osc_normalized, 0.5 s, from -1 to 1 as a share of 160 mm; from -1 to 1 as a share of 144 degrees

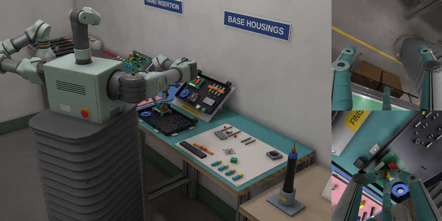R 559 -41 836, 0 0 -100, -99 14 0, 16, tips 0 -16 146, 14 8 147, -14 8 147. L 219 421 1041, 0 0 -100, 56 -83 0, 142, tips 0 82 147, 71 -41 147, -71 -41 147. Base. Camera -1076 -988 1711, 78 44 -44, 48 -88 -2

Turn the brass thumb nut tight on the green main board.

[0.002, 0.001, 0.000, 0.000, 0.000, 0.423, 0.78, 0.000, 0.000, 0.000, 0.000, 0.000, 0.000, 0.000, 0.000, 0.000, 0.000, 0.000, 0.000, 0.000, 0.000, 0.000, -1.00, 0.000, 0.000, 0.000, 0.000, 0.000, 0.000, 0.000, 0.000, 0.000, 0.000, 0.000, 0.000]
